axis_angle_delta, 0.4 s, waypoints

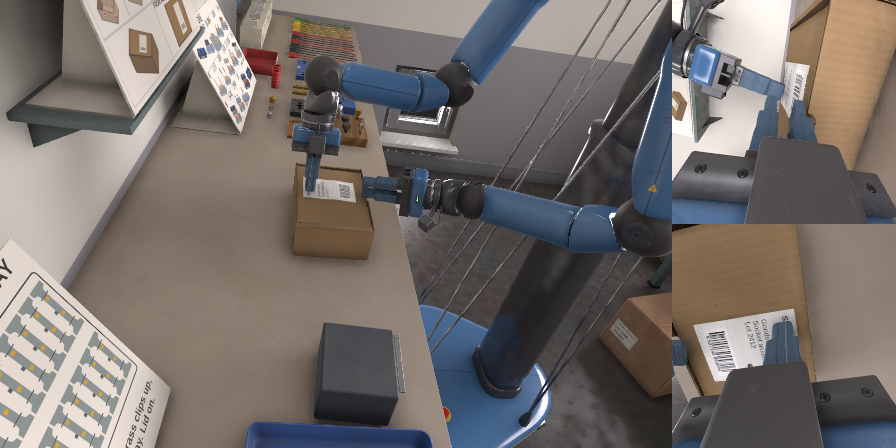R 530 3 93, 0 26 -97, 100 2 1, 0. L 406 3 100, 96 -25 -14, -13 3 -99, 16. Base. Camera 595 841 623, -13 -79 -59, -99 5 15

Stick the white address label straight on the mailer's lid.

right position: -3.0 -0.1 1.0; rotation: 0.04 0.97 0.26 0.2
left position: -1.6 5.1 0.6; rotation: -0.63 -0.65 -0.42 0.1
base: 0.0 0.0 0.0
